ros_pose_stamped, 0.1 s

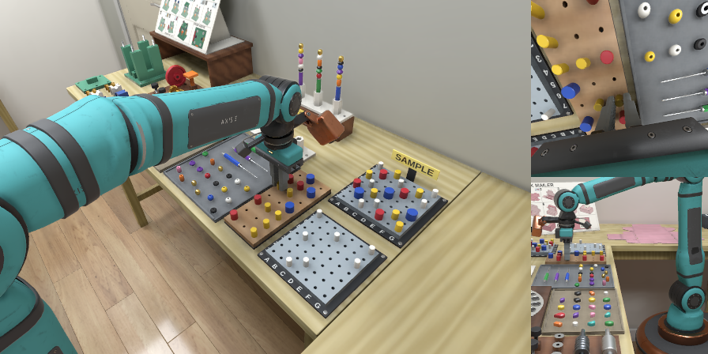R 605 203 18, 0 0 -100, -8 100 0, 15. Camera 232 -296 565, 42 64 -65, 80 -59 -6
pose: {position: {x: 0.6047, y: 0.2032, z: 0.0178}, orientation: {x: -0.041, y: 0.999, z: 0.000, w: 0.001}}
gripper: {position: 0.0151}

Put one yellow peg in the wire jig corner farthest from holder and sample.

pose: {position: {x: 0.6046, y: 0.2035, z: 0.0186}, orientation: {x: -0.041, y: 0.999, z: 0.000, w: 0.001}}
gripper: {position: 0.0000}
